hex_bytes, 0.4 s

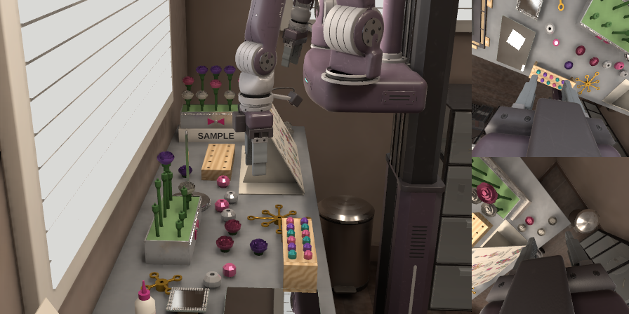R 198 473 2241, -18 98 9, 54 2 84, 59. L 41 471 1206, 1 100 1, -20 -1 98, 51. Base. Camera 741, 0 35 94, 100 0 0

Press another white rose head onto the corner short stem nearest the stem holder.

70F81FC948008008005FB7FE8057FE800800800749800800800
